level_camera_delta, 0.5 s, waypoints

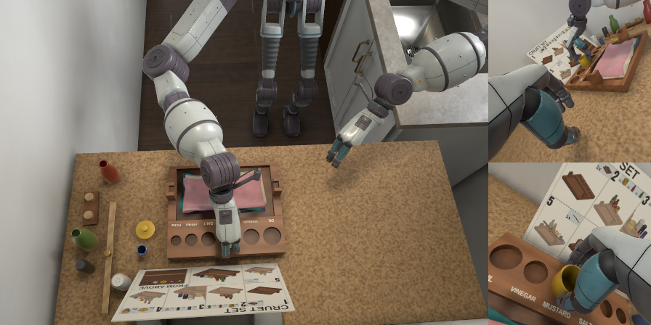R -2 1139 268, 2 100 -1, 4 -1 -100, 52, tips 21 20 153, 30 92 155, 6 93 155. L 329 1082 514, -18 95 -24, 60 30 74, 40, tips 21 -28 153, 30 -88 155, 6 -88 154. Base. Camera 1214, 3 91 41, 100 -3 0

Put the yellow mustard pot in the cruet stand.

R500507501500500500485t501517498i500489498m500493499 L500500500500500500501t500500500i500501500m500500500 B500500500
